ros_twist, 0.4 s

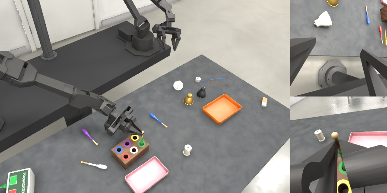R 555 -21 111, 92 26 -29, 28 -96 0, 4. L 299 421 168, 55 -42 -72, -26 -91 34, 66. Camera 919 -405 855, -47 51 -72, 70 72 6

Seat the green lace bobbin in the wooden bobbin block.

right_twist: {linear: {x: 0.000, y: -0.001, z: -0.040}, angular: {x: -0.01, y: -0.01, z: -0.01}}
right_gripper: {position: 0.000}
left_twist: {linear: {x: 0.000, y: 0.000, z: 0.001}, angular: {x: 0.00, y: 0.00, z: 0.00}}
left_gripper: {position: 0.066}
